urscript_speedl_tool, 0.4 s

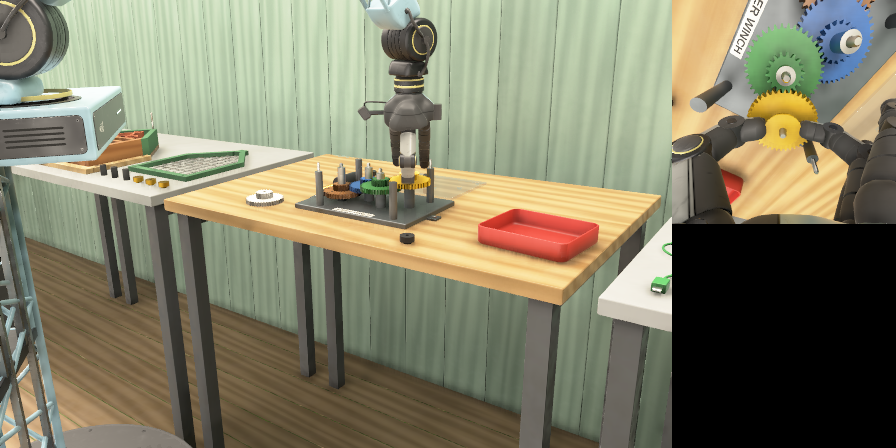R 141 311 1279, 0 100 4, 14 -4 99, 34, tips 0 -31 158, 30 116 164, 0 27 159, -30 111 168. Base. Camera 387, -1 30 95, 100 3 0

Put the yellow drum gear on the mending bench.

speedl(in_tool([0.000, 0.001, -0.020, 0.00, 0.00, 0.00]), a=5)
rq_move(223)
set_thumb([0.000, 0.004, 0.001])
set_index([0.000, -0.024, 0.016])
set_middle([0.000, 0.000, 0.000])
set_ring([0.000, -0.007, 0.005])
set_base([0.000, 0.000, 0.000])
